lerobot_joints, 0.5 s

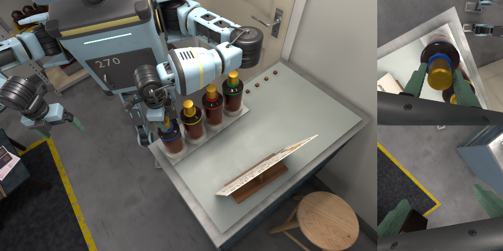R joints 124 47 -99 117 -72 90 -111, 379 -197 285, 0 0 -100, 0 100 0, 110. L joints 105 39 -85 116 97 -95 157, 383 144 237, 0 0 -100, -98 20 0, 44. Torso joints 507. Base. Camera 832 263 910, -53 -5 -85, 13 98 -14
{"right_j1.pos": 123.6, "right_j2.pos": 46.9, "right_j3.pos": -98.9, "right_j4.pos": 117.5, "right_j5.pos": -72.1, "right_j6.pos": 90.1, "right_j7.pos": -110.5, "right_grip.pos": 100, "left_j1.pos": 104.8, "left_j2.pos": 38.8, "left_j3.pos": -85.2, "left_j4.pos": 116.5, "left_j5.pos": 96.6, "left_j6.pos": -95.2, "left_j7.pos": 156.5, "left_grip.pos": 40, "t1.pos": 506.6, "forward.pos": 0.0, "left.pos": 0.0, "turn_left.pos": 0.0}

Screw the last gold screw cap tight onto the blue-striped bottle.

{"right_j1.pos": 123.6, "right_j2.pos": 46.9, "right_j3.pos": -98.9, "right_j4.pos": 117.5, "right_j5.pos": -72.1, "right_j6.pos": 90.1, "right_j7.pos": -110.5, "right_grip.pos": 100, "left_j1.pos": 104.4, "left_j2.pos": 38.8, "left_j3.pos": -85.1, "left_j4.pos": 116.5, "left_j5.pos": 96.3, "left_j6.pos": -95.2, "left_j7.pos": 152.7, "left_grip.pos": 23, "t1.pos": 506.6, "forward.pos": 0.0, "left.pos": 0.0, "turn_left.pos": 0.0}
